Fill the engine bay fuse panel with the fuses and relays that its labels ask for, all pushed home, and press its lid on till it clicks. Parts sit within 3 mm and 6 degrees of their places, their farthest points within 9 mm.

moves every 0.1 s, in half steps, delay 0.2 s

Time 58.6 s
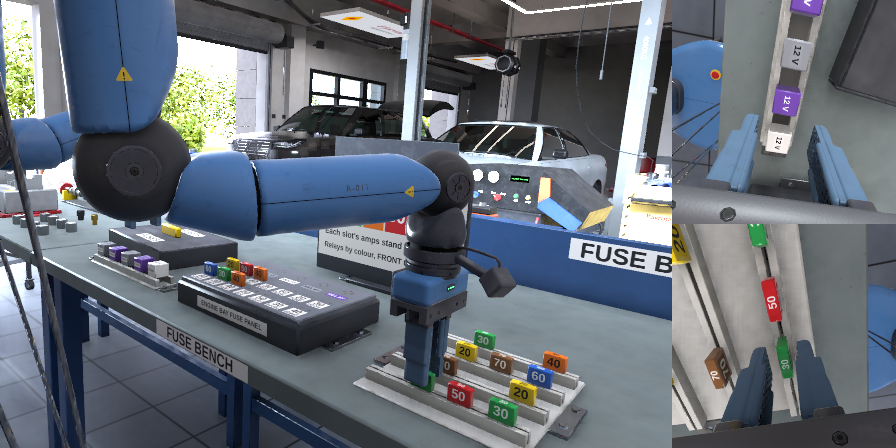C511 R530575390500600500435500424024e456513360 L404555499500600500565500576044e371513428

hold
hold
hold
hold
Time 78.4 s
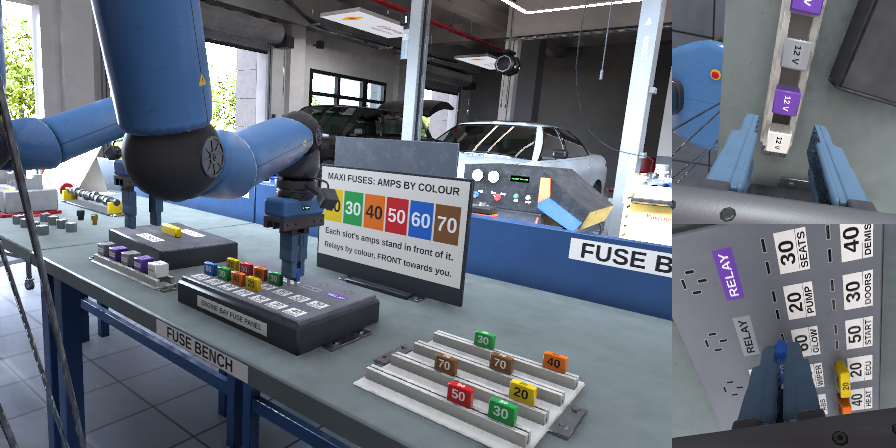C511 R484563454500600500435500424008e459511378 L404555499500600500565500576044e371513428

R500512500
R501514498
R501520498
R500526500
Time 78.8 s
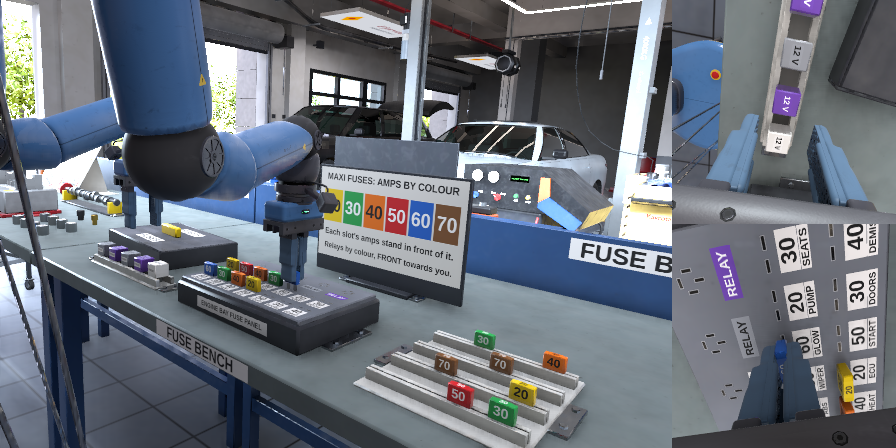C511 R484565454500600500435500424008e459511378 L404555499500600500565500576044e371513428

R500526500
R500528500
R500526500
hold
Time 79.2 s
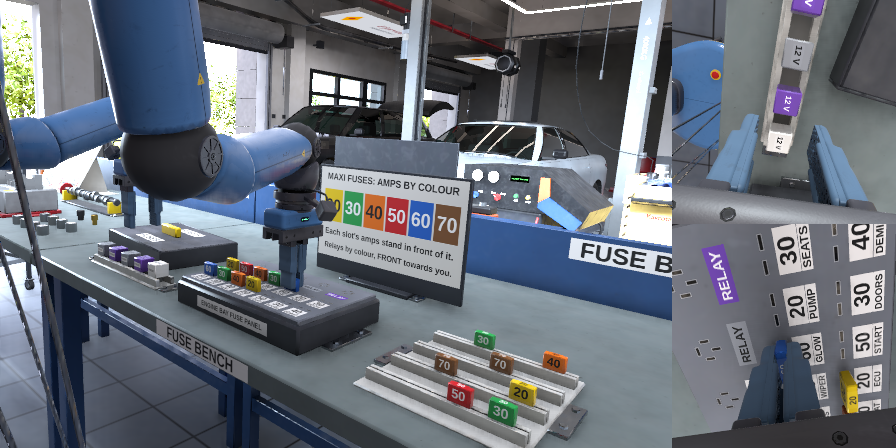C511 R484568454501600500435501424008e459510378 L404554499500600501565499576044e371513428

hold
hold
R500512500
R500502500500500500516
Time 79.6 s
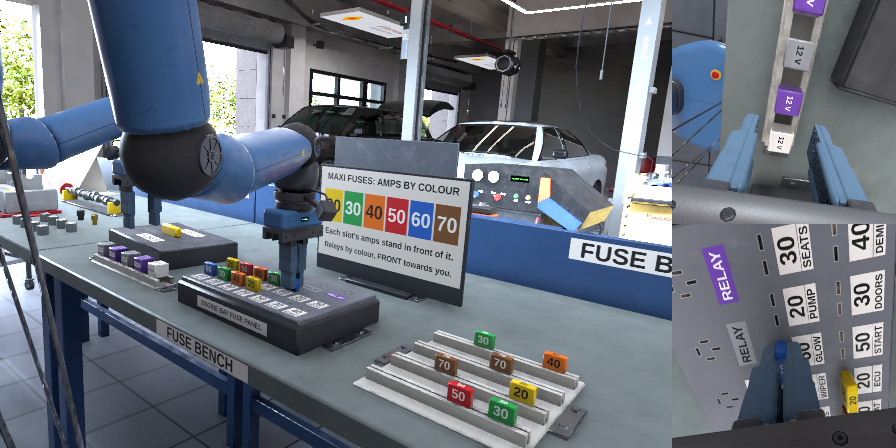C511 R484568454500600500435500424008e459510378 L403555498500600501565499576044e371513428

R500498500
hold
hold
hold
